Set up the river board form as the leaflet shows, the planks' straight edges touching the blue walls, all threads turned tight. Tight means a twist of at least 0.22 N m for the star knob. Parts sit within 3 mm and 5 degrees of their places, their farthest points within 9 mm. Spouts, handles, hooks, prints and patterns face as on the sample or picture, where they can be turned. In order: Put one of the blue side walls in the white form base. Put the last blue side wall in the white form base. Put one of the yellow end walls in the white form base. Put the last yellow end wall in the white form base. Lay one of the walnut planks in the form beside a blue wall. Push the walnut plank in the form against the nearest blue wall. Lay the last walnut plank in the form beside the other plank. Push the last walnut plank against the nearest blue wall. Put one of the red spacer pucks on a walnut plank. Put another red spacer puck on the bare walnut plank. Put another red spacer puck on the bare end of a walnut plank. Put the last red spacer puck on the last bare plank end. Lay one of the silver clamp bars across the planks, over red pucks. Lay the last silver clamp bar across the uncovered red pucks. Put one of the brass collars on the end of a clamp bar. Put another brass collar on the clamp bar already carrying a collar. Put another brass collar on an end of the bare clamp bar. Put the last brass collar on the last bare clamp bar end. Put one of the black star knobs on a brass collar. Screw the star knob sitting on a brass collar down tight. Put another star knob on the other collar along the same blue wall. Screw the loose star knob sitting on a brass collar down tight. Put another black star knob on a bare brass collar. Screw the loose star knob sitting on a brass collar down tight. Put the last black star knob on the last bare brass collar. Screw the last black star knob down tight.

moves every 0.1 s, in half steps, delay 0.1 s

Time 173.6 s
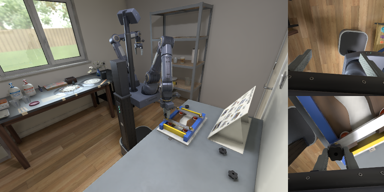C526 R531639447500600500519500402034e537518494 L479561672500600500563500422110e420511620

R500506500499612498500
R500506500500610500500
R500506500500612500500
R500506500499612498500
R500506500500614500500
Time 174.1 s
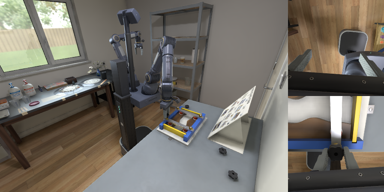C526 R531639447500600500425500434034e540519494 L479561672500600500563500422110e420511620

R499506498500612500500
R499506498498612501500
R499506498498614501500
R499506498500612500500
R499506498500612500500
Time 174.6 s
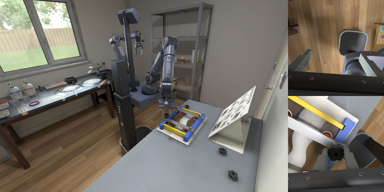C526 R532639447500600500405500531034e544521495 L479561672500600500563500422110e420511620

R499506498498612501500
R497506500498612501500
R497506500500610500500e516510497
R497506500500612500500
R497506500500614500500
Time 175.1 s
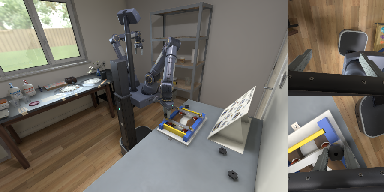C526 R532639447500600500480500598034e549522496 L479561672500600500563500422110e420511620

R497506500500612500500
R497506500500610500500
R497506500501610502500
R498506501500602500500
R498506501500588500514
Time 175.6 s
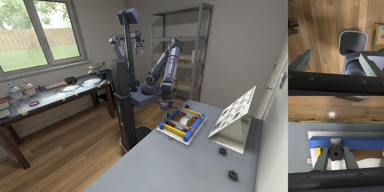C526 R532639446500600500573500568034e556526497 L479561672500600500563500422110e420511620

R498504501500552500500
R498502501500520500500
hold
hold
R498498501
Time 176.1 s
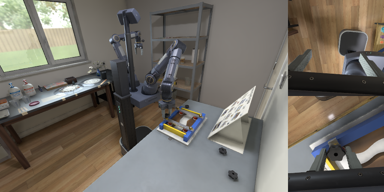C526 R532640447500600500591500541048e558527497 L479561671500600500563500422110e420511620

hold
hold
hold
R497500500500468500500
R497500500500432500500
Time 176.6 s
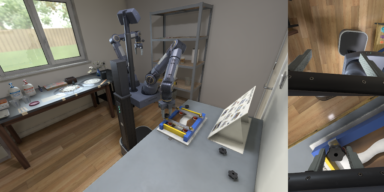C526 R531640447500600500586500550048e557527497 L479561671500600500563500422110e420511620

R500498500500410500500
R500498500500396500500
R500500500500390500500
R498500501500390500500
R498498501500392500500
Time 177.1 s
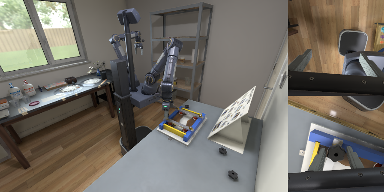C526 R532640447500600500509500600048e550523496 L479561671500600500563500422110e420511620

R500498500500390500500
R500500500500392500500
R500500500500390500500
R498500501500390500500
R498498501500392500500
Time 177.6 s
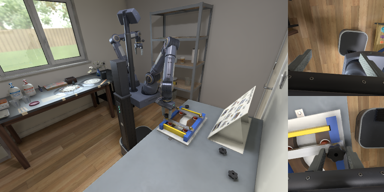C526 R532639447500600500418500557048e545521495 L479561671500600500563500422110e420511620

R498498501500392500500
R500500500500390500500
R500500500500390500500
R500500500500392500500
R498500501500392500500
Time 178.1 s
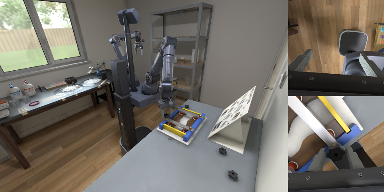C526 R532640447500600500414500449048e541519494 L479561671500600500563500422110e420511620

R498498501500390500500
R500498500500390500500
R500500500500392500500
R500500500500390500500
R498498501500390500500
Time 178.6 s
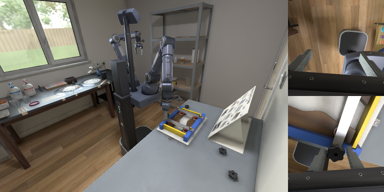C526 R532640447500600500490500401048e538519494 L479561671500600500563500422110e420511620

R498498501500390500500
R500500500500392500500
R500500500499404498500
R498500501499422498460
R498498501500448500460
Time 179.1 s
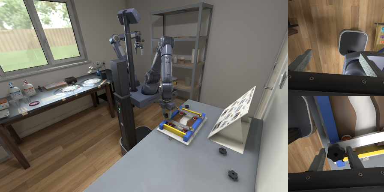C526 R532640447501600500574500433048e536518493 L479561671500600500563500422110e420511620

R500498500500474500460
R500500500500490500460
R498500501500498500466
hold
hold
hold
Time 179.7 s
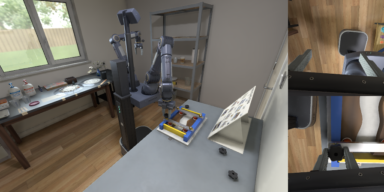C526 R532639447500600500581500442034e536518493 L479561671500600500563500422110e420511620

hold
R498500501500536500500
R498500501500574500500
R498500501500594500500
R500500500500606500500
R500500500500610500500
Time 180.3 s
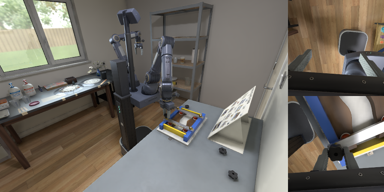C526 R532639447501600500528500404034e538519494 L479561671500600500563500422110e420511620

R500500500500610500500
R500500500500612500500e504502502
R500500500500608500500
R500500500500610500500
R500500500500610500500
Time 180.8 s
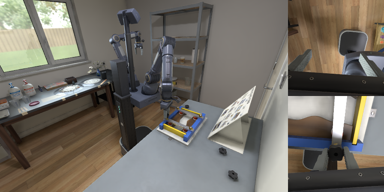C526 R532639447500600500432500427034e540519494 L479561671500600500563500422110e420511620

R500500500500610500500
R499500498500612500500
R499500498500610500500
R499500498500612500500
R499500498500608500500
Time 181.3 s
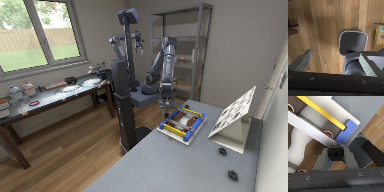C526 R532639447500600500403500523034e543520495 L479561672500600500563500422110e420511620

R499500498500610500500
R497500500500610500500
R497500500500608500500
R497500500500610500500
R497500500500610500500
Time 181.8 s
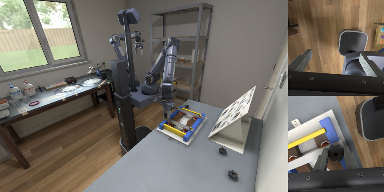C526 R532640447500600500471500596034e548522496 L479561671500600500563500422110e420511620

R497500500500608500500e516508500
R497500500500610500500
R497500500500610500500
R498500501500608500500
R498500501500598500500
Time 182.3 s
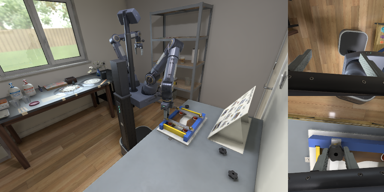C526 R532640447500600500567500574034e554525496 L479561671500600500563500422110e420511620

R498500501500586500514
R498500501500548500500
R498500501500516500500
hold
hold
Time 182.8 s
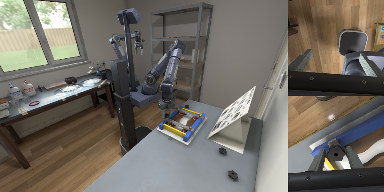C526 R532640447500600500591500541048e558527497 L479561671500600500563500422110e420511620

hold
R500500500500468500500
R498500501500432500500
R497498500500408500500
R497498500500396500500
R500498500500392500500
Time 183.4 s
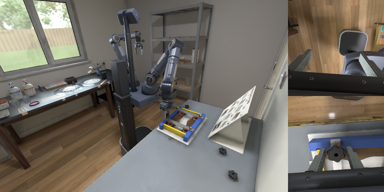C526 R531640447500600500548500588048e553524496 L479561671500600500563500422110e420511620

R500500500500390500500
R498500501500390500500
R498498501500392500500
R500498500500390500500
R500500500500392500500
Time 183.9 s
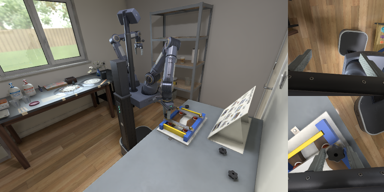C526 R532640447499600500449500586048e547522495 L479561671500600500563500422110e420511620

R500500500500390500500
R498500501500392500500
R498498501500390500500
R500498500500390500500
R500498500500388500500
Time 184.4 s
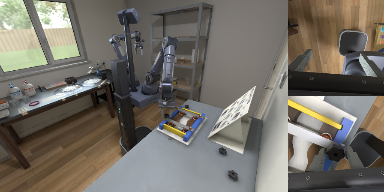C526 R532640447500600499400500499048e542520495 L479561671500600500563500422110e420511620

R500500500501390502500
R498500501501390502500
R498500501500388500500
R498498501500388500500
R500498500500392500500
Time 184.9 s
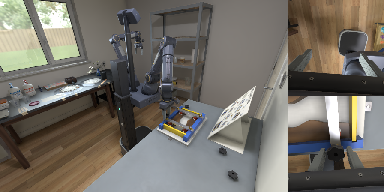C526 R531640447500600500451500413048e539519494 L479561671500600500563500422110e420511620

R500500500500392500500
R500500500500388500500
R498500501500390500500
R500498500500394500500
R500498500500406500500
